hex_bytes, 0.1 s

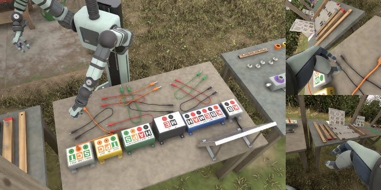R -761 986 1075, 46 84 -28, -53 0 -85, 14, tips 12 21 105, 13 58 105, 5 36 63, -9 34 56. L -375 1101 651, 7 99 9, 85 -11 52, 14, tips 12 -21 104, 13 -58 105, 6 -37 62, -9 -34 55. Base. Camera 1238, 0 81 58, 100 0 0

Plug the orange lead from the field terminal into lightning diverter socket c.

800800800800800800D3F8008008008008008008008008008008008008638488488278D77D2D2C800800800800800800800800800800800800800800800
